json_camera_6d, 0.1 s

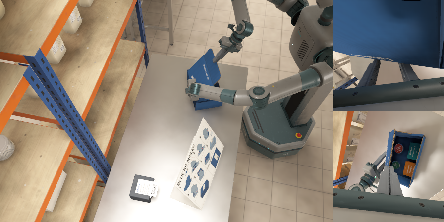R 287 -296 1725, -48 52 70, 86 13 49, 2. L 150 -135 1904, -6 -6 100, 16 99 7, 49. Base. Camera 1626, -5 -51 -86
{"right": {"position": [0.287, -0.296, 1.725], "rotation": [-0.166, -0.842, 0.512, 0.862, 0.128, 0.490], "gripper": 0.002}, "left": {"position": [0.150, -0.135, 1.904], "rotation": [0.986, -0.160, 0.052, 0.157, 0.985, 0.071], "gripper": 0.049}, "base": [0.000, 0.000, 0.000]}

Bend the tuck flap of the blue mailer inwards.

{"right": {"position": [0.292, -0.287, 1.745], "rotation": [-0.165, -0.847, 0.505, 0.713, 0.251, 0.655], "gripper": 0.000}, "left": {"position": [0.155, -0.138, 1.908], "rotation": [0.986, -0.165, 0.040, 0.162, 0.984, 0.073], "gripper": 0.049}, "base": [0.000, 0.000, 0.000]}
